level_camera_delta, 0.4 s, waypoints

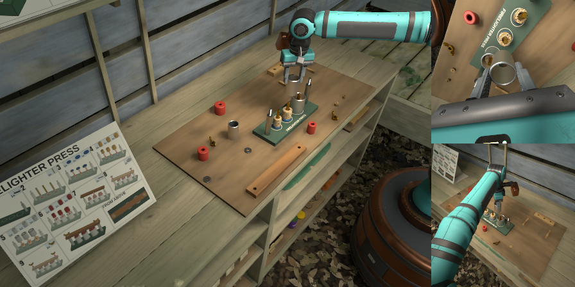R 293 767 1119, 0 100 1, -99 0 -12, 47. Camera 960, 0 70 71, 100 0 0

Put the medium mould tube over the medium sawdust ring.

R489503463499509500491
